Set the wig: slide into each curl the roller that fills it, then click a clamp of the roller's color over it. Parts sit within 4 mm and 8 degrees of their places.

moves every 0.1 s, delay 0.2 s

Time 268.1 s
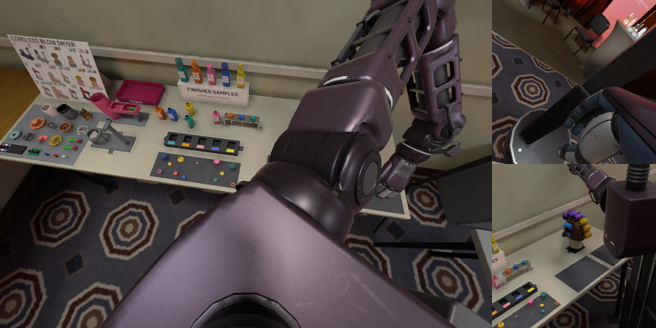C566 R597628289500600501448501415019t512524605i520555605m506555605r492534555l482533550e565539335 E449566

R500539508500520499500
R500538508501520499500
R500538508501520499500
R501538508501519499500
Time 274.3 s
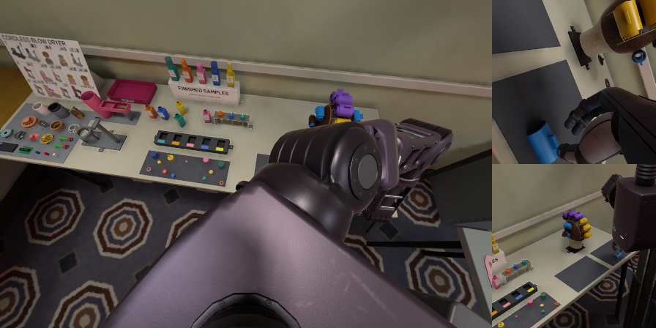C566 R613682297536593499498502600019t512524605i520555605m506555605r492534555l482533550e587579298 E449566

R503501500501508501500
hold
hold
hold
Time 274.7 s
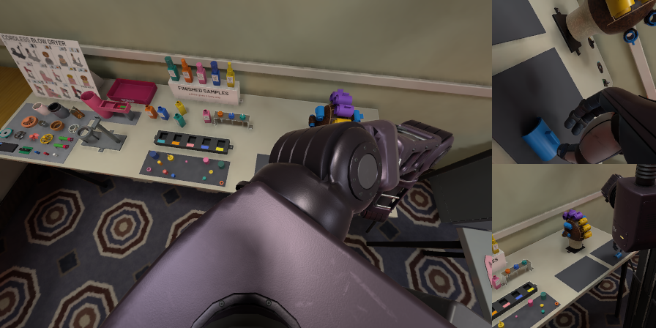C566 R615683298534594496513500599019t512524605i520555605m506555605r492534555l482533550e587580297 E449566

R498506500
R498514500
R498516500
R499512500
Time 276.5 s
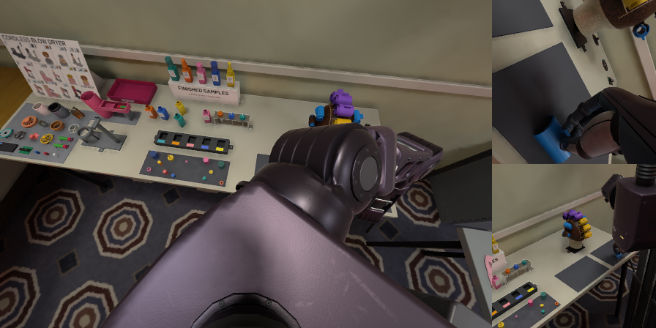C566 R615689298534594496513500599003t513532605i520549606m506547606r492534555l482533550e586585293 E449566

R498495500499499499500t503520491i498489496m499490495l500500498
R498488501r500500498l501500498e501491512
R494484506496497498500t502518492m499489494r500500498
R486486514491493495500r500500498l500500498
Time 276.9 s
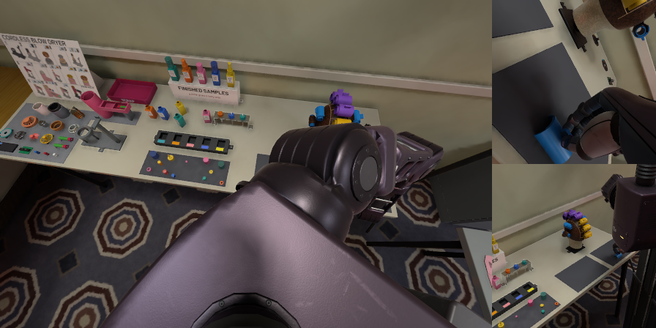C566 R615689298534594495513500599000t513534604i519548605m505547605r492534553l482533548e586584294 E449566

R480490519487490492500
R478493521486490492500i499491496r500500498l500500498
R478495521486489492500
R477496521487489492500
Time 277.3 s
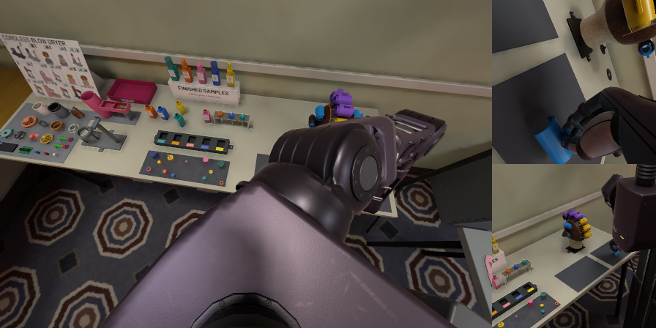C566 R610683302541591488504511599000t513534604i519547605m506547605r492533550l482533545e585578305 E449566

R476498520487489492500r500501499l500501499
R475499521486489491500
R475500521486489491500
R474501522486488492500r499501499l500501499
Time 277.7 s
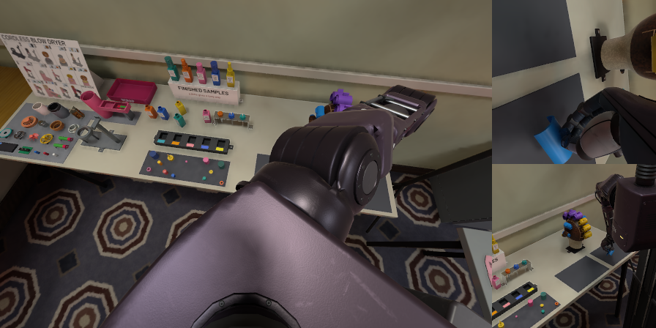C566 R602681311553582479492530595000t513534604i520547605m506547605r492534549l482533544e580573315 E449566

R475501523487488492500
R476501524487488492500
R476501526487488492500
R476500527487488492500r500501499
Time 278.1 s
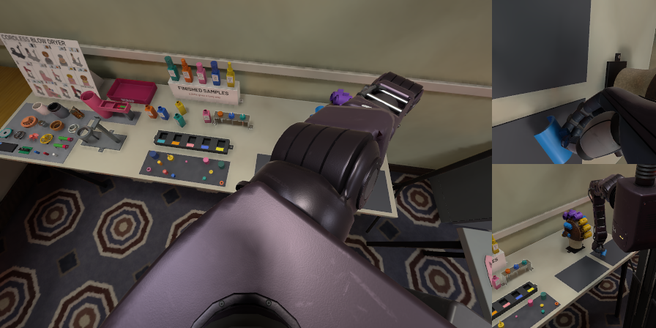C566 R592681319567570474481549585000t513534604i520547605m506547605r491535548l482535543e575572321 E449566

R476499528487488492500
R477498529487487492500
R477497530488487491500
R477496530488487491500
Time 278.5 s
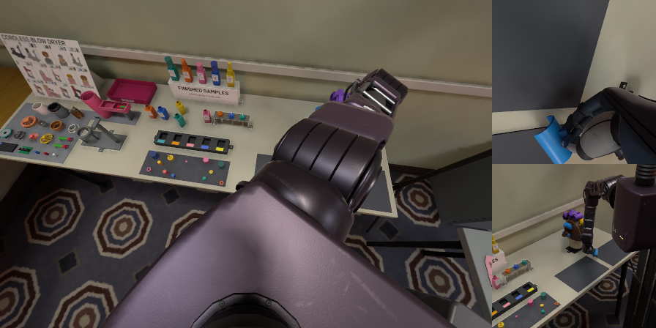C566 R583681331578557474475566571000t513534604i520547605m506547605r491536547l482535543e570574325 E449566

R477495531487487491500
R477494530487487492500
R477493530488487492500
R478491529489487491500
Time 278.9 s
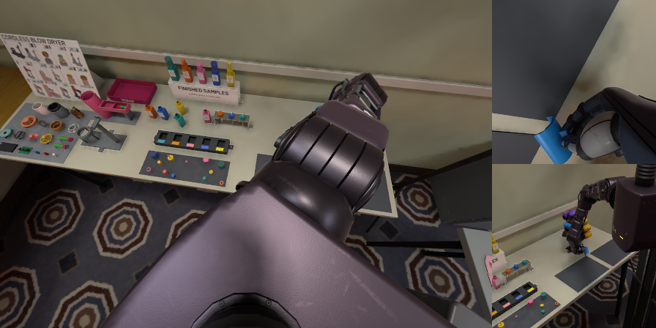C566 R574679344588543481473581553000t513534604i520547605m506547605r491536547l482535543e564579328 E449566

R479490528489487491500
R480488528489486490500
R481486527489486490500
R483484526490487490500
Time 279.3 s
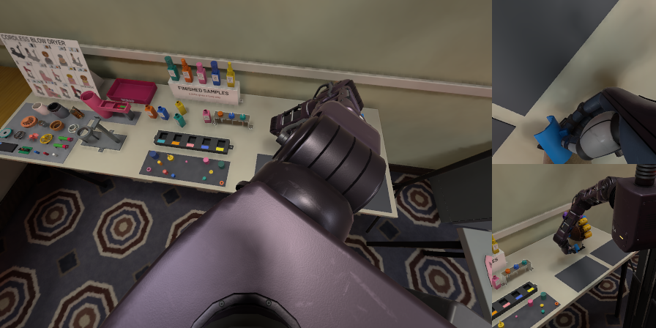C566 R566676356595529491475591533000t513534604i520547605m506547605r491536547l482535543e556585330 E449566

R486481525490487490500e477502508
R491478523490487489500e481497509
R497475520490488489500e487493509
R503475515491490490500e493490509
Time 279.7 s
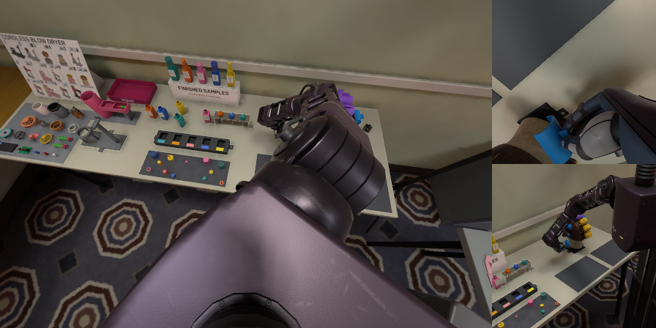C566 R559669368599515506484598514000t513534604i520547605m506547605r491536547l482535543e547588332 E449566

R507481509494493492500e498490506
R509490503e501493504
R507497499
hold
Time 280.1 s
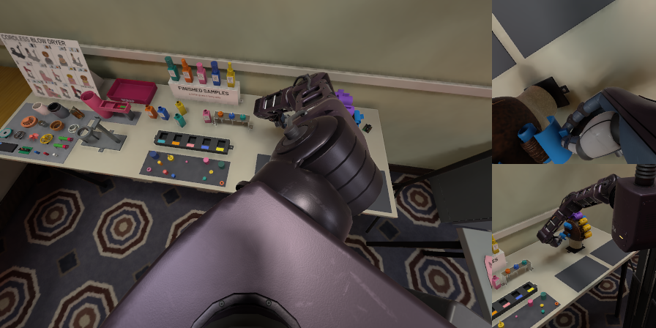C566 R560660376598503519496600501000t513534604i520547605m506547605r491536547l482535543e543584336 E449566

R500500498
hold
hold
hold
hold
